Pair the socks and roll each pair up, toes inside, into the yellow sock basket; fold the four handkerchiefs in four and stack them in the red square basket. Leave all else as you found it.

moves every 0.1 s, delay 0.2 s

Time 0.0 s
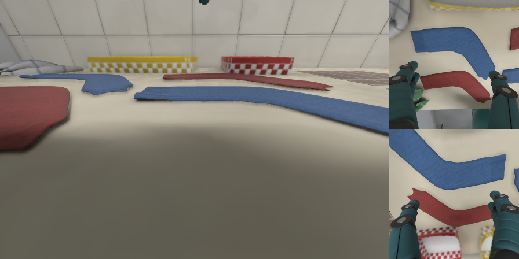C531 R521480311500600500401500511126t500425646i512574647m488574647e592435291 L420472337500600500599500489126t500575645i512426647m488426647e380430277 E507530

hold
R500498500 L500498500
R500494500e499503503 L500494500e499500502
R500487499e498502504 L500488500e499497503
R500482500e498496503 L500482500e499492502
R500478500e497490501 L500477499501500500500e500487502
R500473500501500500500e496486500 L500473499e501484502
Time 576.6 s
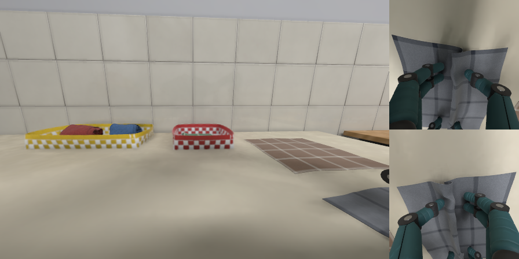C512 R605533277500600500501500400035t500473645i512526647m488526647e627429222 L565533274500600500487500599038t500528645i512474646m488473647e496449280 E497512

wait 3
L500501501
R500501499
R500502499 L500502500
R500503500
hold
L500503501
hold
hold
R500502500
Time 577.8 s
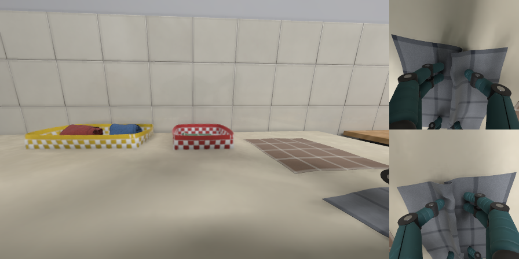C512 R605533277500600500501500400035t500473645i512525647m488525646e627429222 L565533274500600500487500599038t500528645i512474646m488473646e496449280 E497512

Rt500503500i500497500m500497500 L500502500t500496500i500503500m500504500
Rt500504499i500497499 Lt500497500i500502500m500502500
Rt500509498i500493499m500493499 Lt500492498i500506499m500506499
Rt500513496i500490497m500490497 Lt500488496i500510498m500510498
R501502500i500491498 L500502501t500488496i500510498m500510498
R501502500t500507498i500493498m500493498 L500502501i500508498m500508498
R500501500t500501501i500498501m500498501 Lt500497500i500503500m500503500
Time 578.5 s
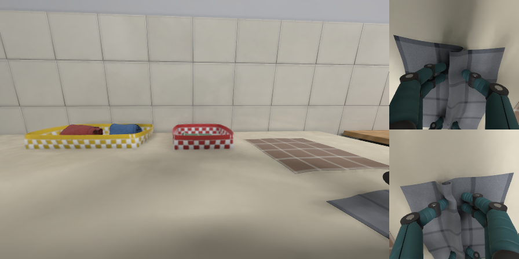C512 R605533277500600500501500400021t500482643i512519645m488519645e627429222 L565533274500600500487500599025t500520644i512479645m488479645e496449280 E497512

R500502500t500498502i500500501m500500501 L500502500t500501502m500500501
R500503500t500497503i500501502m500502502 Lt500503503i500499502
Rt500497502 Lt500503502i500498501m500498501
R500503500i500502502 L500503500t500502501i500499501m500499501
R500503500t500496502 Lt500502501m500499501
Rt500498502i500500502m500500502 L500503500t500501501m500500501
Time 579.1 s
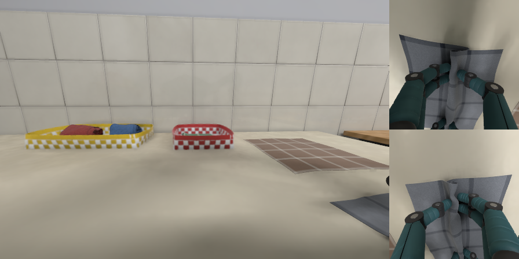C512 R606533277500600500501500400010t500487643i512514645m488514645e627429222 L565534274500600500486500599012t500514643i512486645m488485645e496449280 E497512

R500502500t500500501i500500501m500501501 Lt500497500i500502500m500502500
Rt500505499i500496499m500497499 L500502500t500493498i500506499m500506499
R500503501t500510496i500492497m500493497 Lt500492497
Rm500493498 L500502500t500493498i500506499m500506499
R500502500 Li500505499m500505499
Rt500504499i500496499 Lt500496499
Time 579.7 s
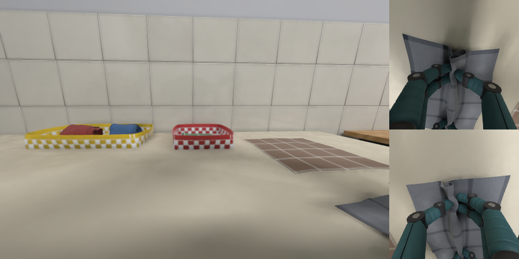C512 R605533277500600500501500400004t500490643i512511645m488511644e627429222 L565534274500600500486500599001t500508642i512490644m488490644e496449280 E497512

Rt500502500i500498500m500498500 Lt500499500i500502500m500503500
Rt500501501i500500501m500499501 Lt500501501i500500501m500501500
Rt500499501i500501501m500500501 Lt500503502i500498501m500500501
hold
Rt500499501 Lt500503502m500499501
Rt500498501i500501501m500501501 Lt500503502i500497501m500498501
Ri500502501m500502501 Lt500503502
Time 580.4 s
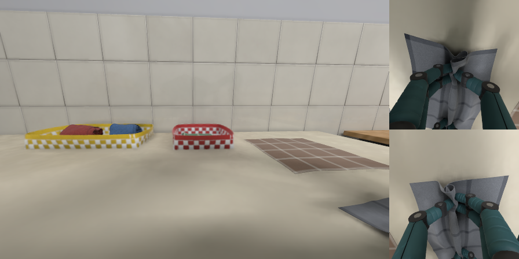C512 R605533277500600500501500400001t500491643i512509645m488510645e627429222 L565534274500600500486500599000t500508643i512492645m488491645e496449280 E497512

Rt500497501 Lt500504502
Ri500503501 Li500498501m500498501
Rt500493502i500506502m500506502 Lt500508502i500494502m500494502
Rt500488502i500511502m500511502 Lt500513502i500489502m500489502
Rt500486501i500513501m500512501 Lt500514502i500487501m500487501
Rt500488501i500513501m500512501 Lt500513502i500487501m500488501
Rt500490501i500511501m500510501 Lt500511501i500489501m500489501
Rt500492501i500509501m500509501 Lt500510501i500490501m500490501
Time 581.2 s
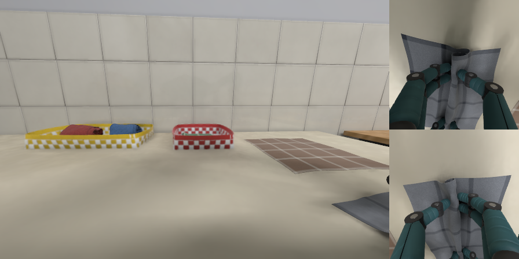C512 R605533277500600500501500400017t500482645i512516646m488516646e627429222 L565533274500600500486500599015t500517644i512485646m488484646e496449280 E497512

Rt500494501i500507501 Lt500509501
Rt500488501i500514501m500513501 Lt500514501i500486501m500486501
Rt500486500i500516500m500515500 Lt500512501i500483501m500483501
R501502499t500486500i500515500m500515500 L500502499t500510500i500483501m500484501
Ri500511500m500511500 Lt500502500i500487501m500487501
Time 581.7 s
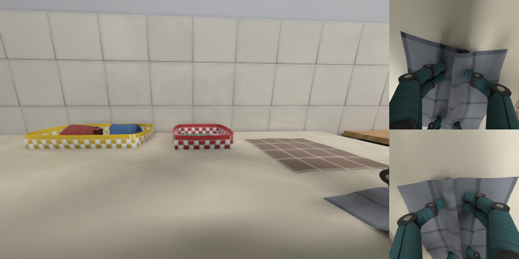C512 R605533277500600500501500400038t500472645i512526646m488526646e627429222 L565533274500600500486500599038t500529645i512474646m488474646e496449280 E497512

Rt500487499i500515499m500515499 Lt500505500i500484500m500484500
R500501500t500487499i500514499m500514499 L500502500t500505500i500485499m500484499
Rt500491500m500512500 Li500487499
R500502500t500504501i500499501m500499501 Li500493499m500494499
Rt500513501i500489501m500489501 Lt500496500i500501501m500501501
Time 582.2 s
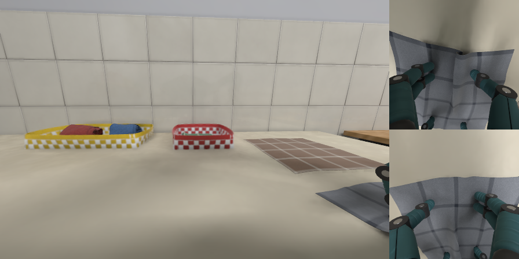C512 R606533277500600500501500400078t500452644i512547646m488547645e627429222 L565533274500600499487501599070t500540646i512453646m488453646e496449280 E497512

Rt500518500i500484501m500484501 Lt500490499i500510501m500510501
Rt500517499i500484500m500484500 Lt500486498i500516501m500515501
L500502500t500488498i500515500m500515500
Rm500493500 Lt500493499i500510500m500510500
Rt500495501i500503501m500503501 L500503501t500506501i500501500m500500501
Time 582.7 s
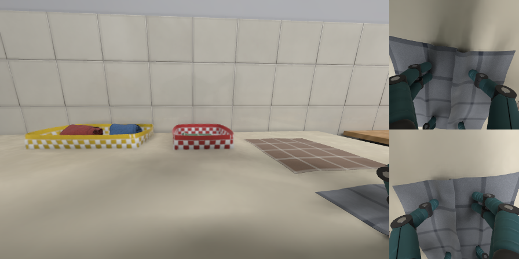C512 R605533277500600500501500400056t500465645i512538646m488538646e627429222 L565533274500600500487500599063t500533645i512453646m488453646e496449280 E497512

Rt500483501i500513501m500513501 Lt500519502i500492501m500492501
Rt500479501i500516501m500517501 Lt500524502i500488501m500488501
Rt500481500i500516500m500517500 L500504500i500488500m500488500
Rt500490500i500513500m500514500 Li500490500m500489500
Ri500510500m500510500 Li500492500m500492500
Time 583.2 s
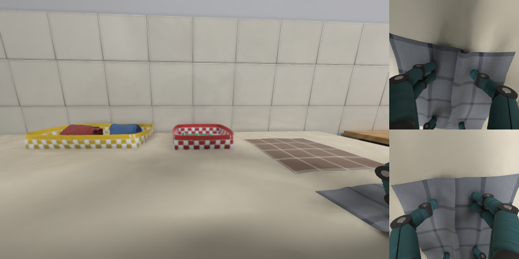C512 R605533277500600500501500400068t500457646i512542647m488542647e627429222 L565533274500600499486501599070t500543646i512456647m488457647e496449280 E497512

Ri500507500m500507500 Lm500494500
Rt500492500i500510499m500512499 Lt500507500i500492500m500491500
Rt500486499i500513498m500517498 L500503500t500512499i500488499m500487499
Rt500485498i500506499m500518498 L500502500t500513499i500488499m500488499
R501501500t500488498i500500501m500509499 Lt500511498m500491499
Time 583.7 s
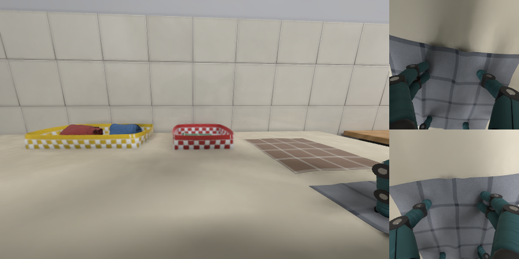C512 R605533277500600500501500400089t500448646i512557647m488552647e627429222 L565533274500600499486501599091t500552646i512445646m488445646e496449280 E497512

Ri500496501m500497501 Li500501500
R500501500m500492502 Li500505501m500498500
Rt500505501i500498500m500497501 Lt500496501i500502501m500498500
Rt500512502i500495501m500496501 Lt500489502i500505502m500505502
Rt500517503i500492502m500493502 L500501500t500483502i500509502m500511502
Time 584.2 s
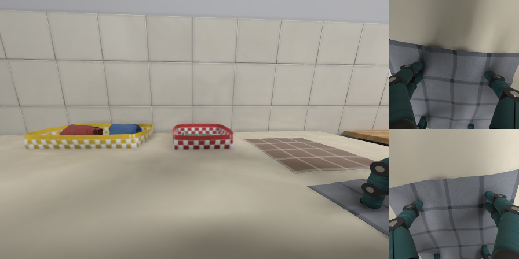C512 R606533277500600500501500400115t500432644i512563646m488565646e627429222 L565534274500600500486500599116t500566644i512435646m488433646e496449280 E497512

R500502500t500520502i500488502m500488502 Lt500481502i500513503m500515503
Rm500490502 Li500511502
hold
hold
Rt500502500i500497500m500496500 Lt500498500m500504500
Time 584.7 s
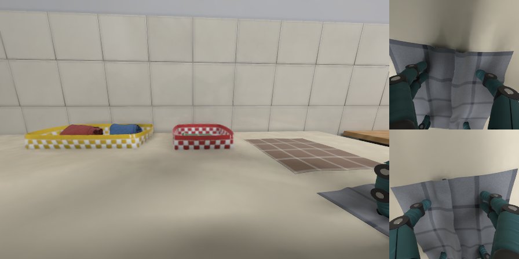C512 R606533277500600501501501400089t500450646i512554648m488557648e627429222 L565533274500600500486500599088t500548647i512443648m488443648e496449280 E497512

Rt500502500i500497500m500496500 Lt500498499i500504500m500505500
Rt500500499i500498500m500497500 Lt500501499i500502499m500503499
R501503500m500498500 L500503501t500502499m500501499
R501502500t500499500i500499500 L500502501t500503499
Rt500498500i500500499m500499499
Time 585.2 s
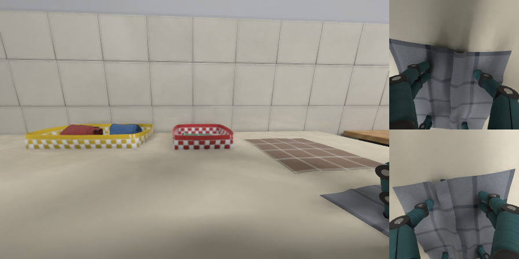C512 R605533277500600500501500400083t500453646i512552647m488555648e627429222 L565533274500600499486501599082t500545646i512446648m488446648e496449280 E497512

Rm500500499 Lt500502500
R500502500 Li500501500
R500502500t500498500 L500502501t500502500i500500499m500500499
Rt500494500i500504500m500503500 Lt500506501i500497500m500497500
R500503500t500487500i500509500m500507500 Lt500513500i500493500m500493500
Rt500484500i500512500m500510500 Lt500515500i500490500m500491500
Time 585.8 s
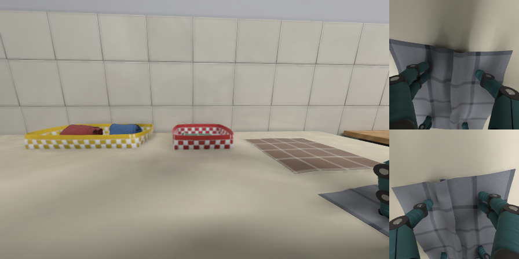C512 R605533277500600500501500400085t500451645i512552646m488555646e627429222 L565533274500600499486501599087t500549646i512446647m488445646e496449280 E497512

Rt500487500i500511500m500509500 Lt500513499i500491500m500492500
Rt500490499i500508500m500506500 L500502500i500493500m500494500
Rt500494499i500505500m500504500 Lm500496500
hold
hold
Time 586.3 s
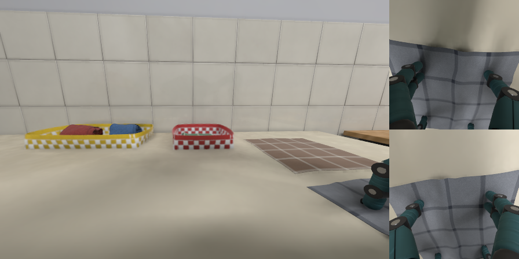C512 R605533277500600500501500400116t500433645i512566647m488566647e627429222 L565533274500600500487500599115t500566645i512434647m488434647e496449280 E497512

Rm500499500 L501502500i500501500
Rt500495500i500504500m500504500 Lt500505500i500496500m500496500
Lt500506500
Ri500504499m500504500 Lm500496500
hold
Rt500496499i500507499m500505500 Lt500507498i500494499m500493499
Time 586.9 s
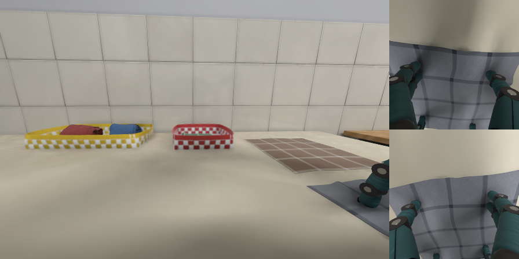C512 R605533277500600500501500400125t500428645i512570647m488570646e627429222 L565534274500600499487501599123t500570645i512430646m488431647e496449280 E497512

Rt500497500i500507499m500505500 Lt500506499m500493499
Rt500499501m500505500 Lt500503500i500495499m500494499
R500502500t500502502i500499501 Lt500499501
Rt500503501i500497501m500501499 Lt500498501i500500501
Rt500502501 L500502500t500498501i500502501m500501500
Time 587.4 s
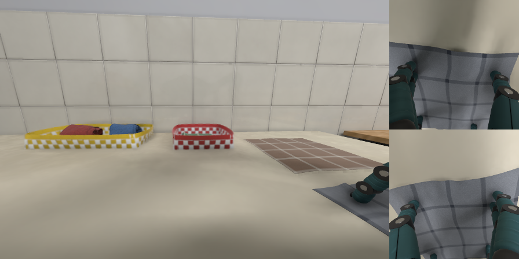C512 R605533277500600500501500400126t500425645i512578645m488577646e627429222 L565534274500600500486500599126t500577644i512423645m488423646e496449280 E497512

Rt500502501m500499500 Lt500498501i500503501
Ri500499500m500498500 Li500504501m500502500
Lt500497502i500504502m500502501
Ri500498501 Li500504502m500502501
Rm500498501 Li500505502m500503502
R501501500m500498501 L500502500t500496501m500503501
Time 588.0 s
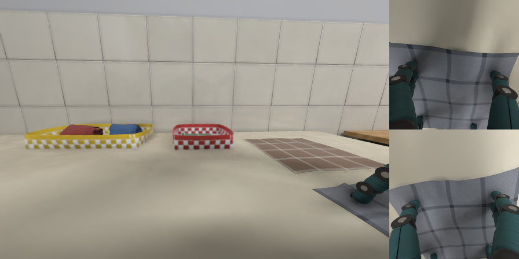C512 R605533277500600501501501400126t500425646i512575646m488576646e627429222 L565534274500600500486500599126t500577645i512423646m488424646e496449280 E497512

R501498500 L500499500i500505502m500503501
R500495500m500498501 L500495500m500503501
R500492500t500501500m500499500 L500492500i500504501
R500491500i500499500m500498500 L500491500i500501500m500501500
R500494500t500502501i500497501m500497501 L500494500t500498501i500501500m500503501
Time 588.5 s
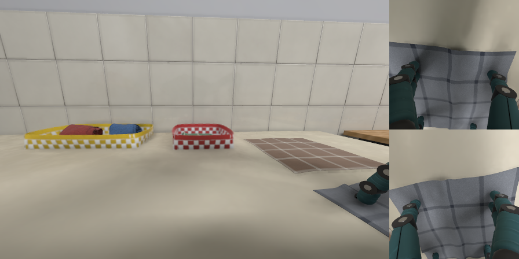C512 R605532277500600500501500400126t500427646i512573647m488574647e626428221 L565532274500600500487500599126t500573646i512428648m488427647e496449280 E497512

Rt500502499i500497500m500497500 Lt500498499i500501499m500503499
R501500501500499500500t500503499i500496499m500496499 L499500499t500497499i500502499m500503499
R501499501i500497499m500497499 Li500502499m500503499
Rt500503499i500497499m500496499 Lt500497499i500503499m500504499
Rt500501500i500499500m500499500 Lt500499500i500501500m500501500
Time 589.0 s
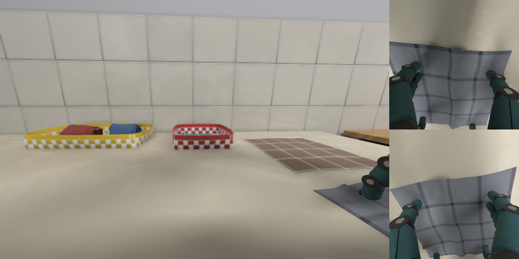C512 R606530277500600500502500400121t500430646i512568647m488568647e626428220 L565530274500600500487500599121t500569646i512431647m488431647e495447280 E497512

R501499501t500506502i500495502m500495502 L500501499t500494501i500504501m500505501
R501499501500499500500t500504500i500495500m500494500 Lt500496500i500504500m500505500
R501499501i500496500m500495500 L499500499
Rt500506499i500498499 L499500499t500498499i500503499m500504499
R501499501t500502499i500497499m500496499 L499500499t500498500i500503500m500504500
Rt500506500i500496500m500496500 L499500499500501500500t500493500i500504500m500505500
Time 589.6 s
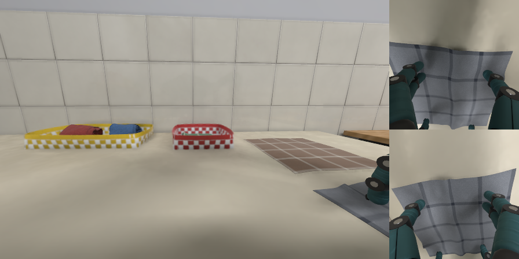C512 R606529277500600500503500400109t500436646i512562647m488561647e626428220 L565530274500600500487500599109t500564646i512437647m488439647e495447280 E497512

R501499501499499500500t500502500i500496500m500495500 L499500499t500497500i500504500m500505500
Rt500507500i500495500m500495500 Lt500493500i500509500m500505500
R501499501500499500500t500502500m500495500 L500500499t500493500i500504500m500505500
Rt500506500i500495500m500495500 L499500499i500504500m500505500
R501499501t500507500i500495500m500495500 L499500498t500494500i500504500m500505500
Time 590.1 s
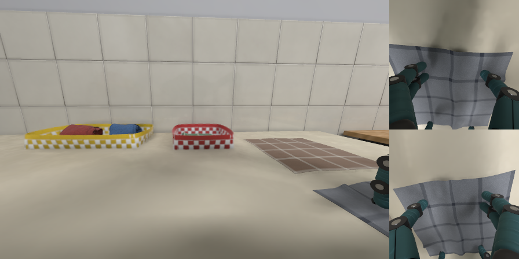C512 R606528278500600499504499400097t500442646i512557647m488556647e626428220 L564530273500600500487500599097t500558646i512443647m488445647e495447280 E497512

Ri500495500m500495500 Lm500505500
R501499501500499500500t500507500i500495500m500495500 L500500499t500495500i500504500m500505500
Ri500495500m500495500 L499501499t500495500i500504500m500505500
R501499501t500505500i500495500m500495500 Lt500499500i500504500m500505500
Rt500504500i500495500m500495500 Lt500495500i500509500m500505500
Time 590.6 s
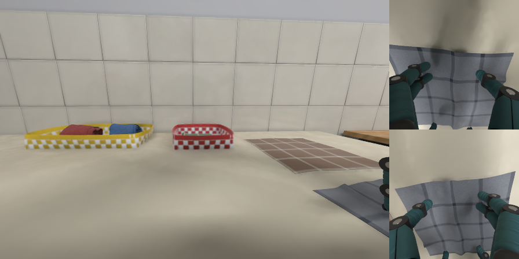C512 R607528278500600500505500400081t500451646i512550647m488548647e626428220 L564530272500600500487500599082t500549646i512449647m488452646e495446280 E497512

R501499501500499500500t500506500i500495500m500495500 L500500499t500494500i500505500m500505500
Ri500495500m500495500 L499500499i500508500m500505500
R501499500t500504500i500495500m500495500 L499500499500501500500t500494500m500505500
R500499500t500504500i500495500m500495500 Li500505500m500505500
R500499501t500505500i500495500m500495500 L500500499t500496500i500505500m500505500
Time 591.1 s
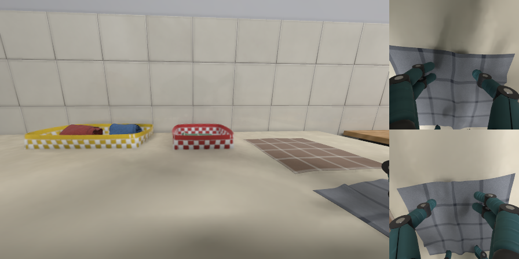C512 R607528279500600500506500400067t500458646i512543647m488541647e626428220 L563531272500600500487500599067t500542646i512457647m488459646e494446280 E497512

R500499501499499499500t500505500i500495500m500495500 Lt500495500i500505500m500505500
Rt500505500i500495500m500495500 L499500499t500495500i500505500m500505500
R501500501t500504500i500495500m500495500 L499500499t500495500i500505500m500505500
Rt500503500i500495500 Li500503500m500502500
R500500500t500503500i500498500 Lt500493498i500506499m500506499
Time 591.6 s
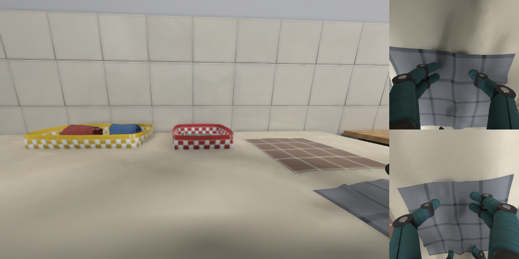C512 R607527279501600499507499400054t500465646i512536647m488535647e626428220 L563531272500600500488500599053t500536646i512465647m488466647e494446280 E497512

Rt500508498i500495499m500495499 Lt500497499i500503499m500502499
Rt500501500i500498500m500499500 Lt500501500i500501500m500501500
Rt500498500 Lt500503501m500498501
Rt500496501
Rm500501500
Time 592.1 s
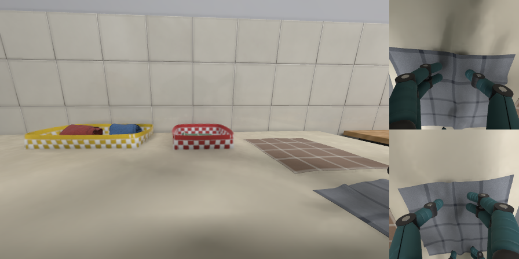C512 R608527279501600499507499400041t500472645i512531646m488529646e626428220 L563531271500600500488500599043t500530645i512470646m488471646e494446280 E497512

hold
hold
L500503501
L500505501
L500505501
L500504500
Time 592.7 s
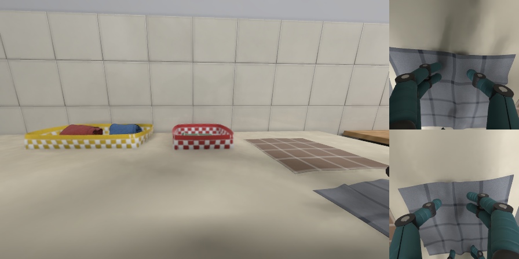C512 R608527279501600499507499400046t500468646i512531647m488531646e626428220 L563531272500600500488500599047t500532646i512469647m488469647e494446280 E497512

L500504500
L500504500
L500504500
L500500500
hold
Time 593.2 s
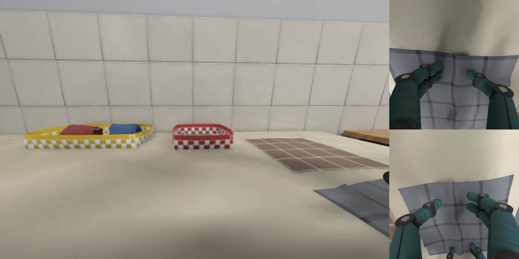C512 R608527279501600499507499400046t500468646i512531647m488531646e626428220 L563533272500600500488500599046t500532646i512469646m488469647e495447280 E497512

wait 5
L500501500
L500502500m500501500
L500503500
hold
L500503500
Li500499500
hold
hold
hold
Lt500495500i500504500m500505500
hold
Lt500495500i500504500
Lt500497499m500502500
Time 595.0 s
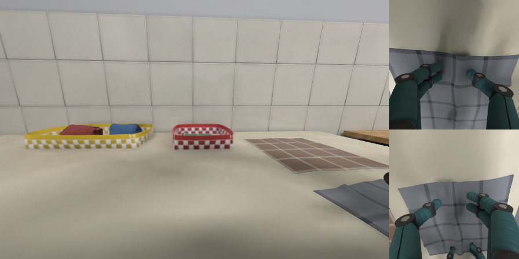C512 R608527279501600499507499400046t500468646i512531647m488531646e626428220 L563533272500600500488500599043t500531646i512471646m488471646e495448280 E497512

Lt500492498i500506499m500506499
Lt500487496i500510498m500510498
Lt500488497
L500503501t500491498i500508499m500508499
Lt500494499i500506499m500506499
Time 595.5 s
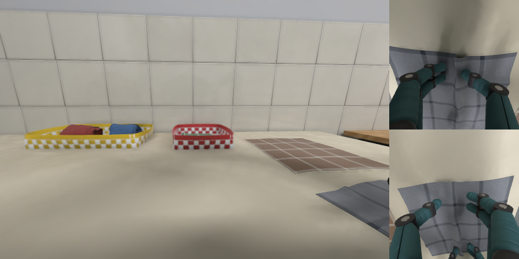C512 R608527279501600499507499400046t500468646i512531647m488531646e626428220 L563533272500600500488500599023t500519643i512479645m488479645e495448280 E497512

Lt500495499i500506499m500506499
L499502500t500495499m500505499
L499502500t500497500i500503500m500503500
L500502501t500501501i500500501m500500501
Lt500503502i500498502m500498502
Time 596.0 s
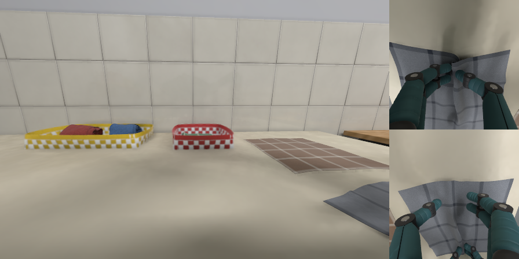C512 R608527279501600499507499400046t500468646i512531647m488531646e626428220 L563534272500600500488500599005t500510641i512488643m488488643e495448280 E497512

L500503500t500504502
Lt500504502i500497502m500497502
L500503500t500502502i500498502m500498502
Lt500498500i500501501m500501501
L500503500t500493497i500504499m500505499
L500503500t500492497i500505499m500505499
Li500505499m500505499
hold
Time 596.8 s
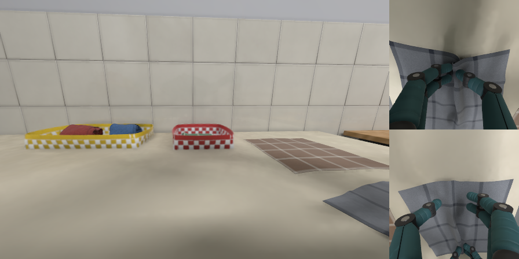C512 R608527279501600499507499400046t500468646i512531647m488531646e626428220 L563534272500600500488500599004t500510643i512490644m488490644e495448280 E497512

Lt500497500i500503500m500503500
hold
L500503500t500497500i500502500m500503500
Lt500496499i500503500m500504500
Lm500504499
L500503500t500495498i500503499
Li500503499m500505499
Li500503499
hold
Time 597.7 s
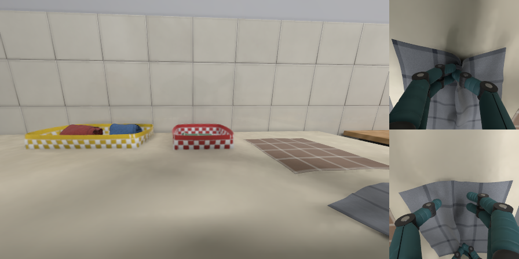C512 R608527279501600499507499400046t500468646i512531647m488531646e626428220 L563534272500600500488500599000t500504642i512496644m488494644e495448280 E497512

L500503501i500503499
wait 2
L500502500
Lt500495498
Lt500501500i500497501m500499500
Lt500510503i500489503m500492502
L500503501t500515503i500485503m500487502
Lt500516504i500485503m500486503
Lt500515503i500486502m500486502
L499504499t500514503i500487502m500488502
Li500488502m500489502
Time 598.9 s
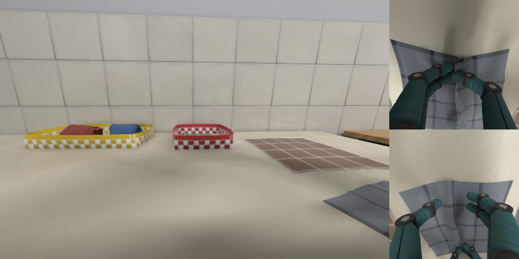C512 R608527279501600499507499400046t500468646i512531647m488531646e626428220 L563534272500600500488500599008t500512643i512488645m488488645e495448280 E497512

L499504499t500513502i500485502m500486502
L500503500t500518501i500480501m500481501
L500502500t500518500i500481501m500481501
Li500485500m500485500
Lt500511499i500484500m500483500
